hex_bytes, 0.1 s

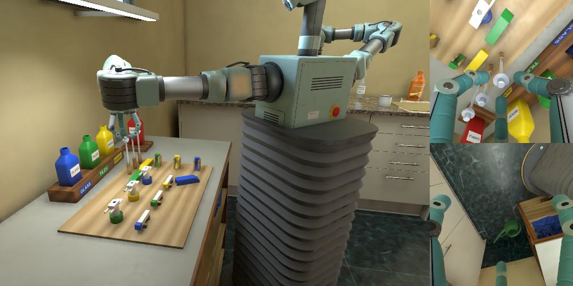R 492 182 1309, 0 100 0, -86 0 -51, 142, tips 0 -82 147, 71 41 147, -71 41 147. L -330 320 891, 0 100 1, -49 1 -87, 39, tips 0 28 146, 24 -14 147, -24 -14 147. Base. Camera 494, 1 36 93, 100 -2 0

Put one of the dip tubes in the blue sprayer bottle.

8008008008008008000008008008008008008008008008008008008007FF80A804B89800800800800800800800800800800800800
